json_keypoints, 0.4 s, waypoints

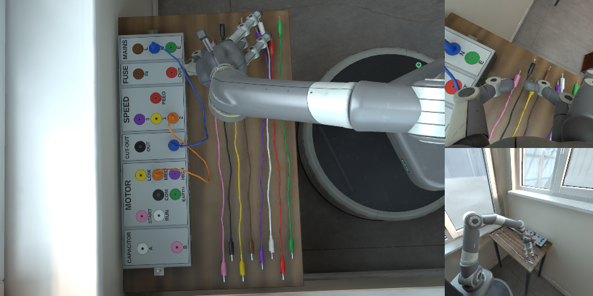R 475 -363 49, -13 -60 -79, -99 3 14, 16, tips 0 -21 158, 30 125 157, 0 19 160, -30 125 157. Base. Camera 614 12 1373, -4 -11 -99, -90 43 -1
{"arm": {"points": [490.8, -291.2, 143.4, 493.2, -363.8, 46.2, 457.8, -362.8, 51.1], "thumb": [0.0, -20.5, 157.9], "index": [30.3, 124.8, 156.9], "middle": [0.0, 18.5, 159.9], "ring": [-30.3, 124.7, 157.0]}, "base": [0.0, 0.0, 0.000]}

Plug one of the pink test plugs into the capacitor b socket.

{"arm": {"points": [491.2, -297.1, 105.9, 492.7, -364.3, 4.9, 457.4, -363.2, 9.9], "thumb": [0.0, -20.7, 157.8], "index": [30.3, 124.9, 157.2], "middle": [0.0, 18.2, 159.7], "ring": [-30.3, 124.3, 157.3]}}
